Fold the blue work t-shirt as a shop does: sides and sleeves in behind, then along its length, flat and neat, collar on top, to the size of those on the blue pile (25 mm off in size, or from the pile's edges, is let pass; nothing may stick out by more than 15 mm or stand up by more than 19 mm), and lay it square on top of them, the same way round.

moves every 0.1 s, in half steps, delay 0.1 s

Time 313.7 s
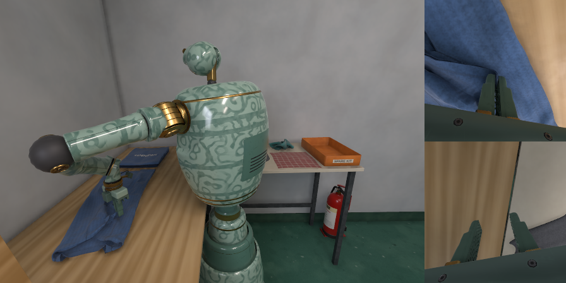C518 R484601599489598514595506532043e561539579 L395633426500600500582500443004e398540363

L491474500
hold
hold
hold
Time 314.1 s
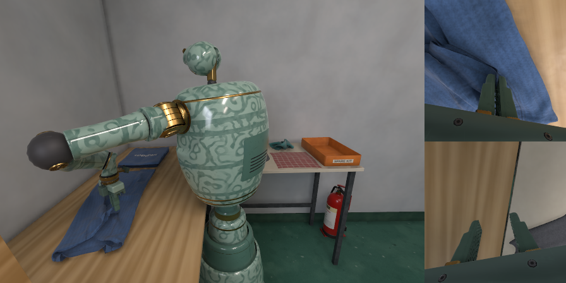C518 R484601599489598514595506532043e561539579 L393628426500600500582500443004e400538361

hold
L493492499
L485482496500498500500
L473470495
L462460492500496500500
L451448491500496500500
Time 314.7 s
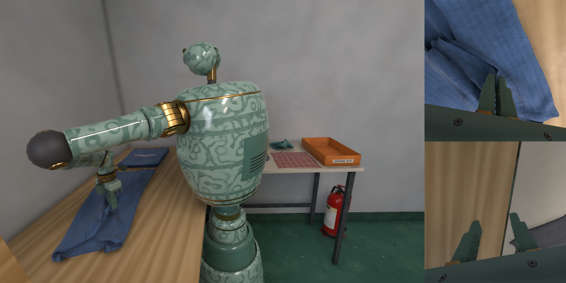C518 R484601599489598514595506532043e561539579 L390624426500600500583500444004e401537360

L441442489500496500500
L436442487500496500500
L433442486500494500500
L431442487500492500500
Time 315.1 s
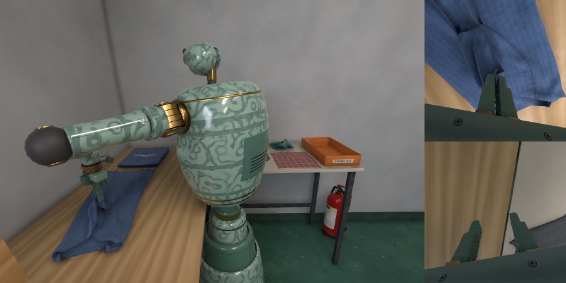C518 R484601599489598514595506532043e561539579 L378613424500600500584500446004e402534358

L431442487500492500500
L429444486500490500500
L426444485500490500500
L426450485500490500500
